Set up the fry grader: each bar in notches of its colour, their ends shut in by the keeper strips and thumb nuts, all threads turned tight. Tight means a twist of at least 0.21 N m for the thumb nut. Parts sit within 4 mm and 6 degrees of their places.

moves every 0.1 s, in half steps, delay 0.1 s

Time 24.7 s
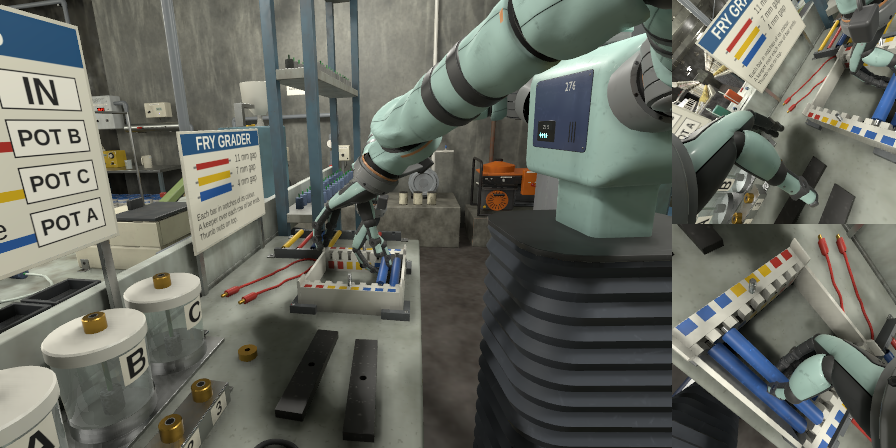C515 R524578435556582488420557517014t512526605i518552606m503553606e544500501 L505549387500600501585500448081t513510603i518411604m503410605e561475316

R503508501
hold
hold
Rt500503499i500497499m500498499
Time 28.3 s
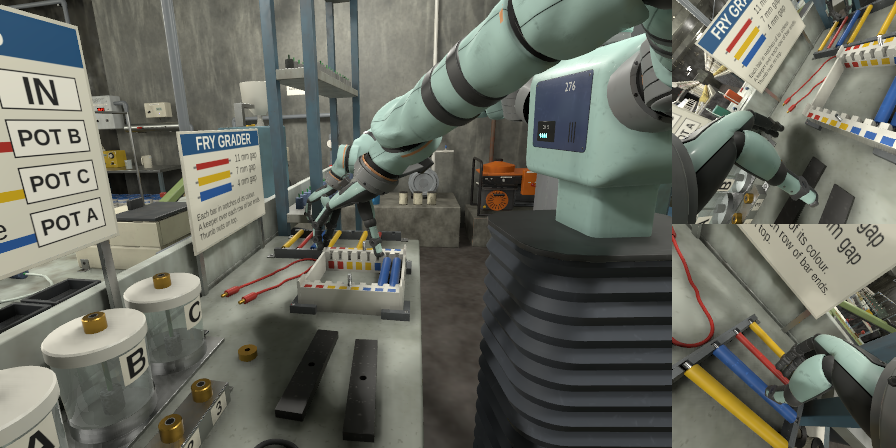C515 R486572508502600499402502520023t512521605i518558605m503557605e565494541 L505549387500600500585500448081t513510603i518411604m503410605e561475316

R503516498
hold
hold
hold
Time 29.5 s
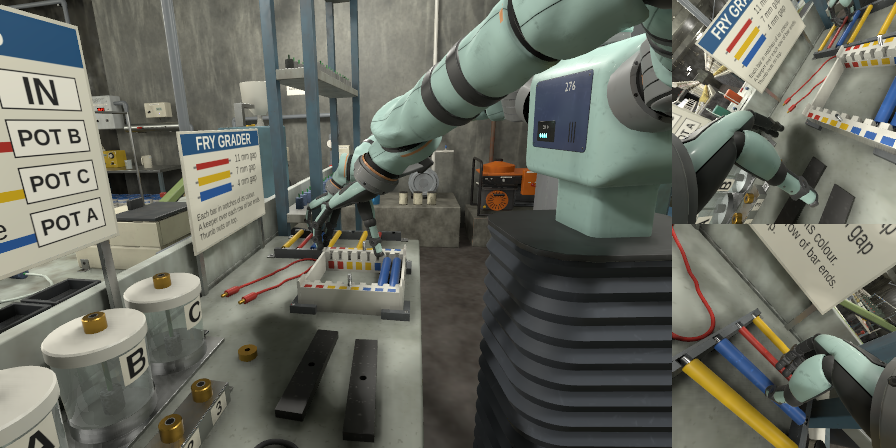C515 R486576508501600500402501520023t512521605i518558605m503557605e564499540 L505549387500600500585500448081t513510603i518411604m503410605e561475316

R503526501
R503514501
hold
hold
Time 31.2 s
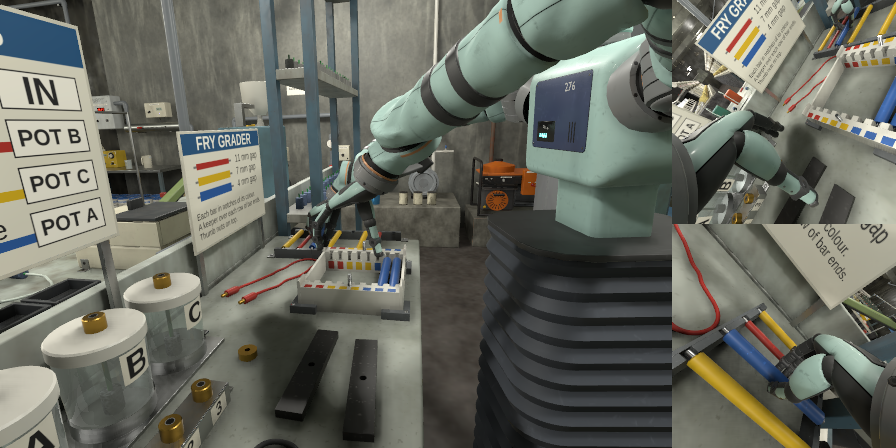C515 R486580508500600500402500520015t513526605i517553606m503554605e564501540 L505549387500600500585500448081t513510603i518411604m503410605e561475316

R518430462497500488500e490452495
R530452436496500483500
R535474418497500481500
R537488410497500481500
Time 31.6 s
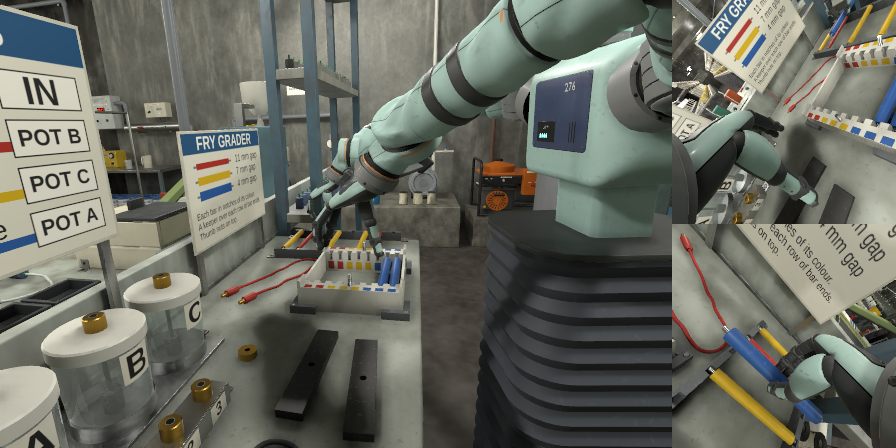C515 R490566499509600498403510520015t513526605i518553605m504554605e563491539 L505549387500600500585500448081t513510603i518411604m503410605e561475316

R539496408496500479500
R540498410496498479500
R541498412495498482500
R541496412495500482500
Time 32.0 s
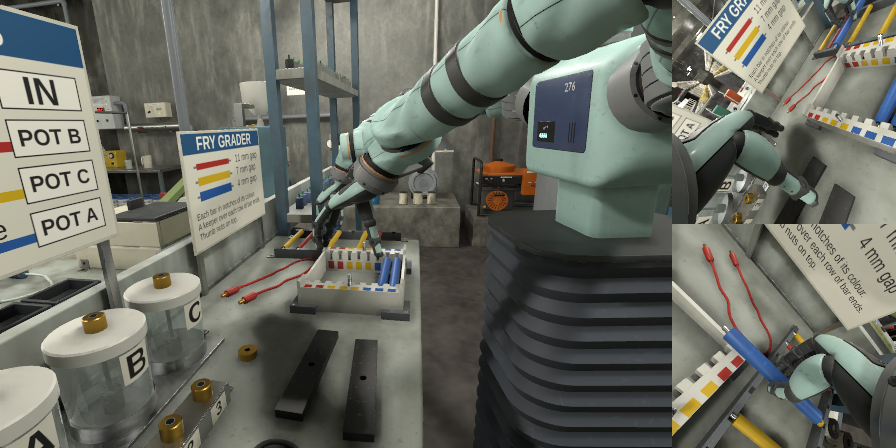C515 R499565479525597495405525519015t513526605i518553605m504554605e556490531 L505549387500600500585500448081t513510603i518411604m503410605e561475316

R541496412494500480500
R538498411494500480500
R538498411497500481500
R539498413497500481500
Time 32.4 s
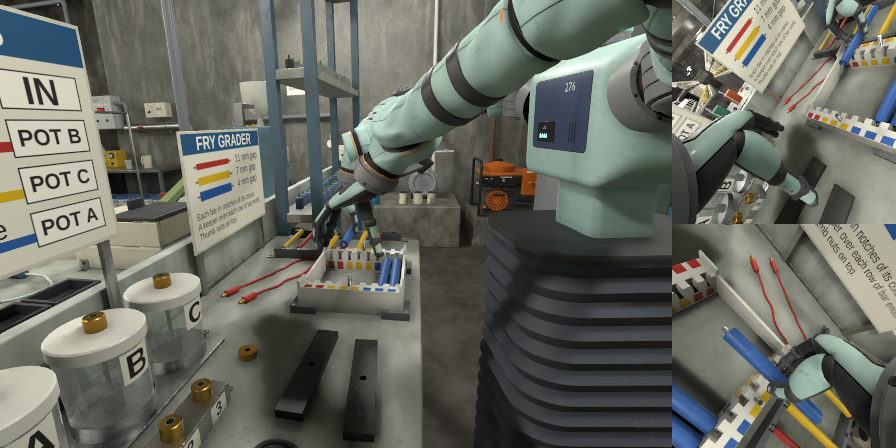C515 R507565462537593492409538518015t513526605i518553605m504554605e549490519 L505549387500600500585500448081t513510603i518411604m503410605e561475316

R538502416494500480500
R536510420495500482500
R528522439496500486500
R515534469496500491500
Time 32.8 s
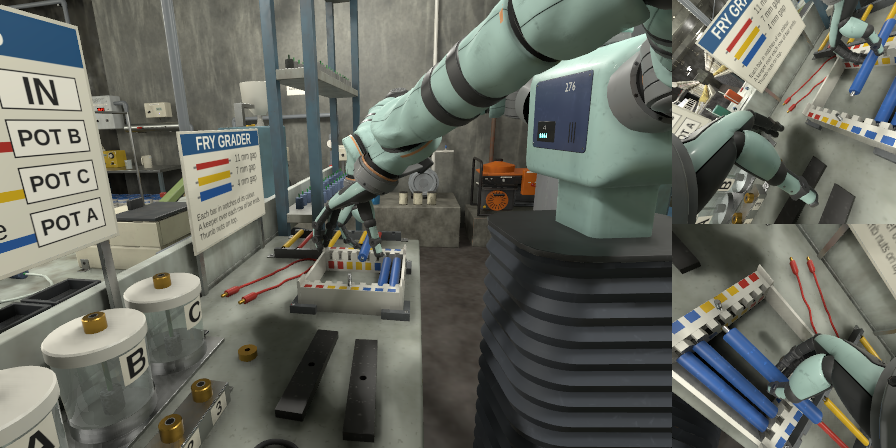C515 R516567440552585490417553517015t513526605i518553605m504554605e544492505 L505549387500600500585500448081t513510603i518411604m503410605e561475316

R506528491497500495500
R504512502
hold
hold
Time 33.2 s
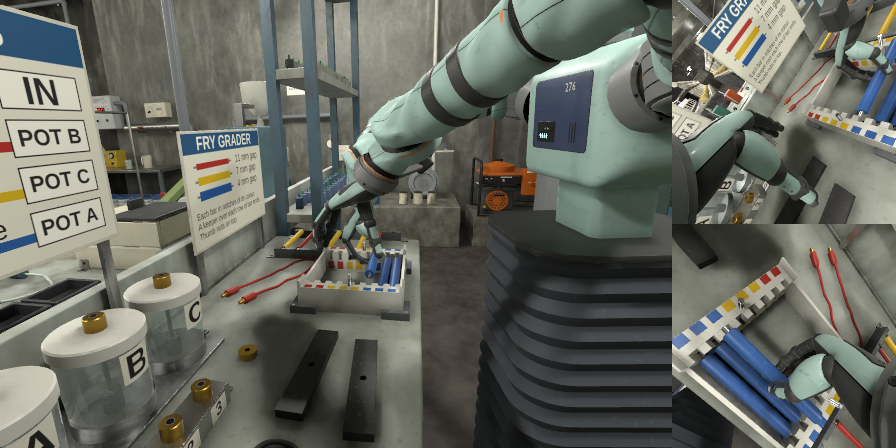C515 R518573436556582489420557516015t513526605i518553605m504554605e544497501 L505549386500600501585500448081t513510603i518411604m503410605e561475316

hold
hold
hold
R502498503
hold
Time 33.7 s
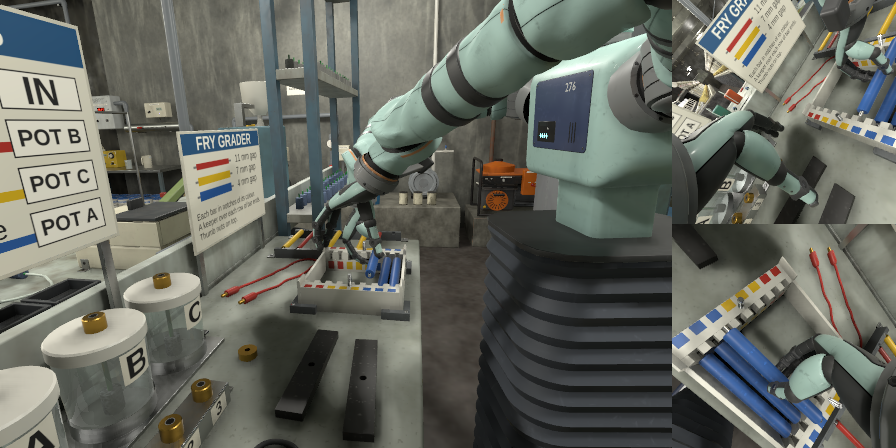C515 R518573436556582489420557516015t513526605i518553605m504554605e544497501 L505549386500600501585500448081t513510603i518411604m503410605e561475316

R502496503
hold
hold
R500508500502502499500
R499518498
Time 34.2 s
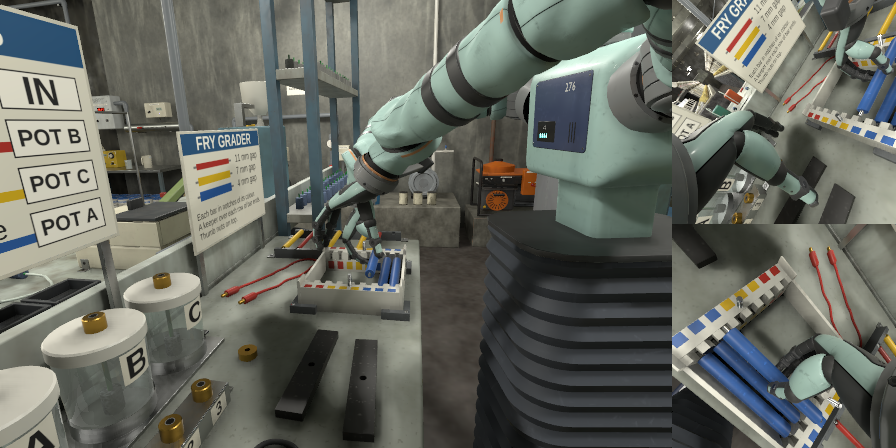C515 R518573436556582489420557516015t513526605i518553605m504554605e544497502 L505549387500600501585500448081t513510603i518411604m503410605e561475316

R502520499503502501500
R503518501
R503516501
R502514503
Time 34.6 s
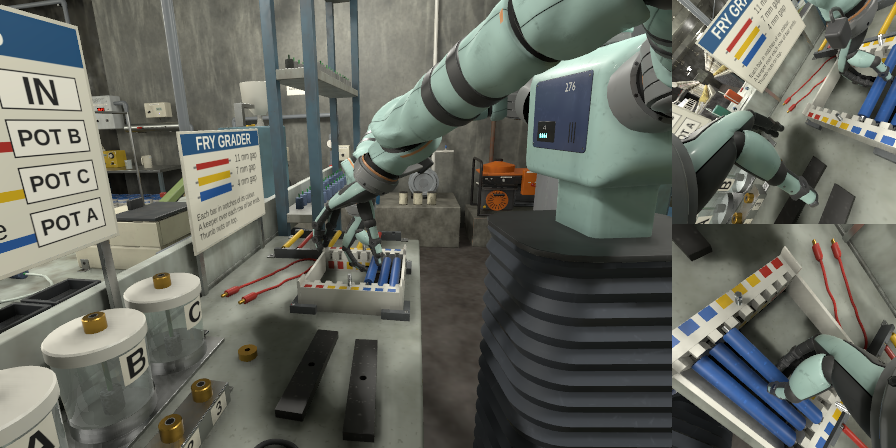C515 R518577436556582489420557518015t513526605i518553605m504554605e544500499 L505549386500600501585500448081t513510603i518411604m503410605e561475316

R502508503
hold
R503498501
hold
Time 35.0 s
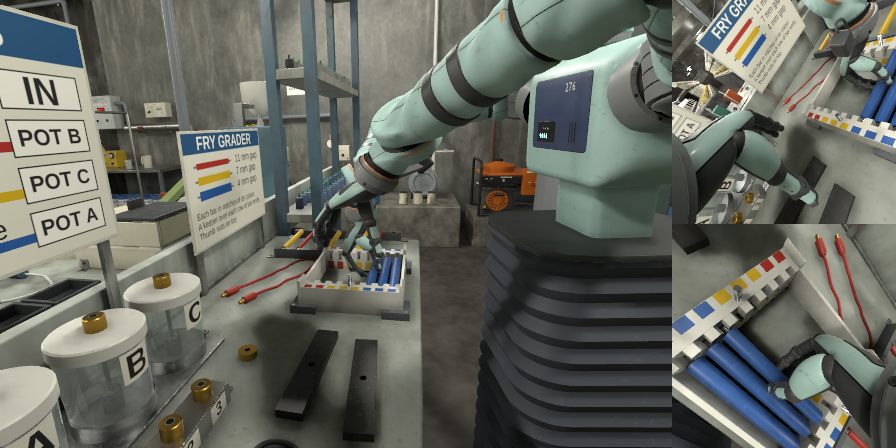C515 R518580436556582489420557518015t513526605i518553605m504554605e544502499 L505549387500600501585500448081t513510603i518411604m503410605e561475316

Rt500505499i500497499
Rt500502500i500499500m500499500
R501496502t500499500i500501500m500501500
Rt500499500i500501500m500502500
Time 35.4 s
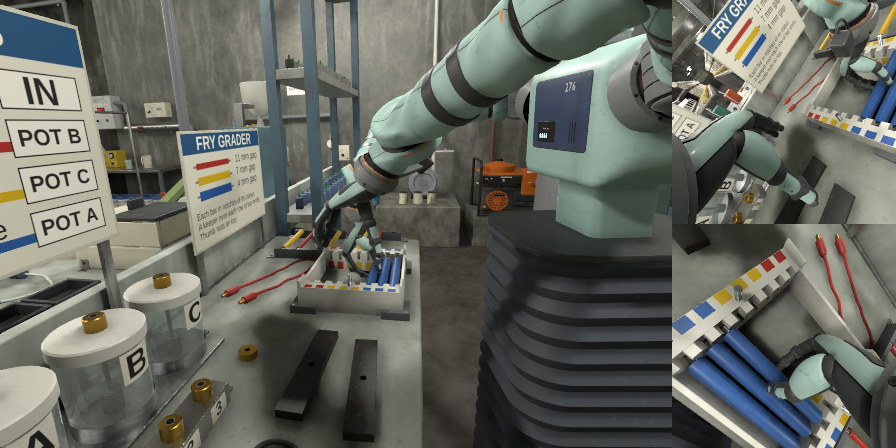C515 R518580436556582489420557518015t512526605i518553605m504554605e544502499 L505549386500600501585500448081t513510603i518411604m503410605e561475316

Rt500498500i500502500m500502500
Rt500497500i500502500m500503500
Ri500503500m500502500
Rt500497500i500502500m500501500
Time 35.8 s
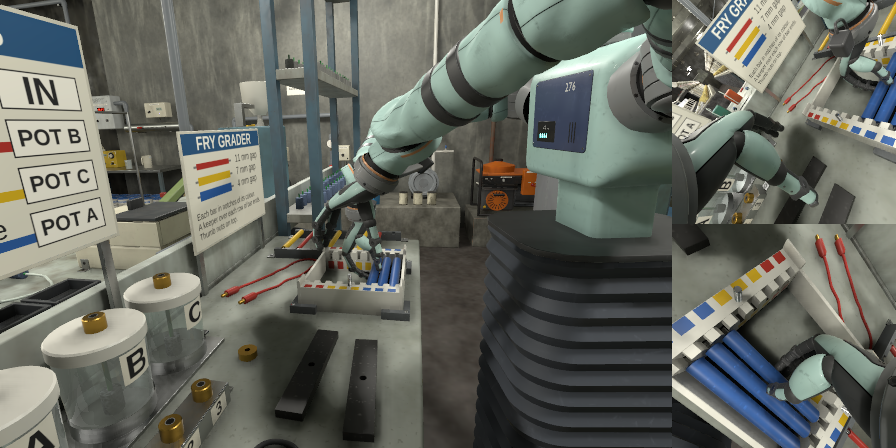C515 R518580436556582489420557518019t512524605i518556606m504556605e544502499 L505549387500600501585500448081t513510603i518411604m503410605e561475316

Ri500501500
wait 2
R501496502t501500500
R499490503
R497472502
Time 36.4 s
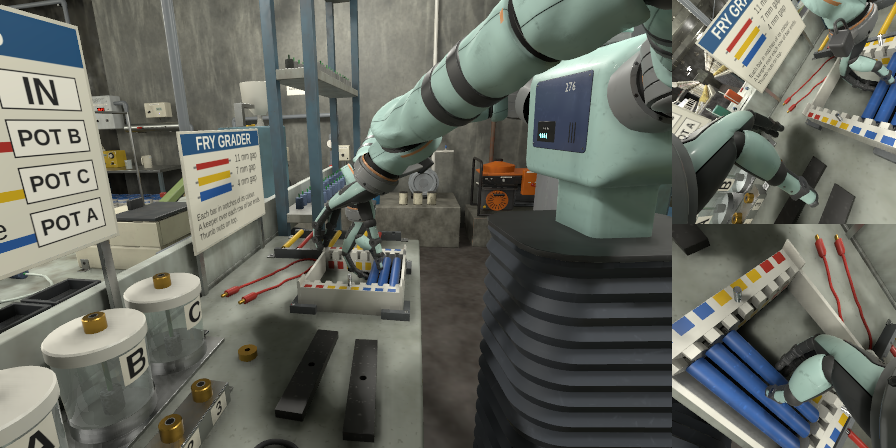C515 R518580436556582489420557518024t512521605i518557606m504558605e544502499 L505549387500600501585500448081t513510603i518411604m503410605e561475316

R494450506
R496434517502498506500
R500430533501498513500
R504452562503500519500
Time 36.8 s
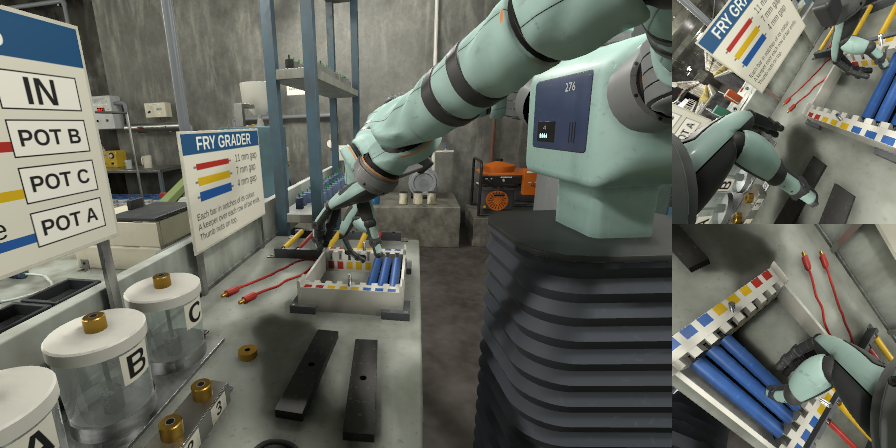C515 R516569438553584490418554518023t513521605i518557606m504557605e544495501 L505549386500600501585500448081t513510603i518411604m503410605e561475316

R507478588504500521500
R506492598505500523500
R506498601505500523500
R506498598504498521500
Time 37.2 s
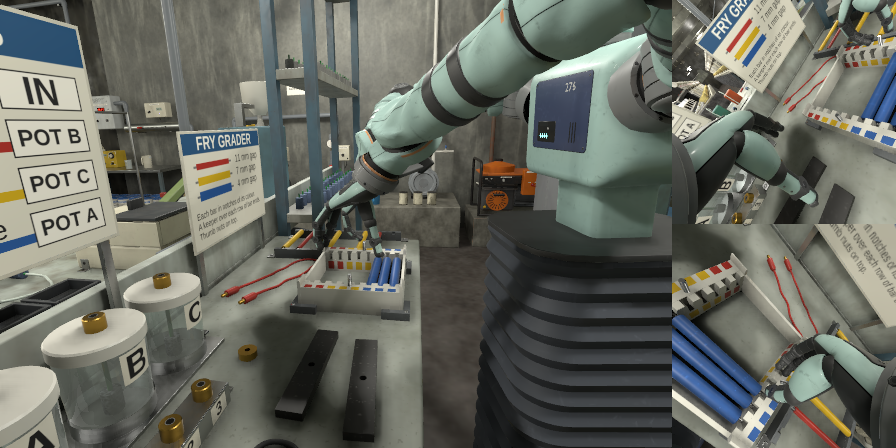C515 R516565457538592493410538520023t513521605i518557606m504557605e549488518 L505549387500600501585500448081t513510603i518411604m503410605e561475316

R506496598505498523500
R506496598505500523500
R508498597505500523500e559492566
R507498596505500523500
